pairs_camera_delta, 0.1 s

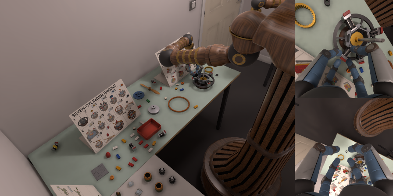R 722 -404 1547, 9 71 70, -90 36 -26, 43, tips 0 -32 179, 32 0 179, 0 31 179, -32 0 179. L 382 -205 1728, 30 82 48, 64 20 -74, 50, tips 0 42 179, 21 0 181, 0 -28 179, -20 0 181. Base. Camera 1965, -9 -71 -70

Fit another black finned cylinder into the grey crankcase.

R: rotation rx=+0.1 ry=+0.0 rz=-0.1 grip=-1 thumb thumb_x=+0 thumb_y=-1 thumb_z=+0 index index_x=+0 index_y=+0 index_z=+0 middle middle_x=+0 middle_y=+0 middle_z=+0 ring ring_x=+0 ring_y=+0 ring_z=+0 | L: position x=+1 y=+4 z=+3 rotation rx=-0.5 ry=+0.2 rz=-0.2 grip=+1 thumb thumb_x=+0 thumb_y=+0 thumb_z=+0 index index_x=-10 index_y=+0 index_z=-4 middle middle_x=+0 middle_y=+0 middle_z=+0 ring ring_x=+9 ring_y=+0 ring_z=-4 | base forward=+0 left=+0 turn_left=+0.0
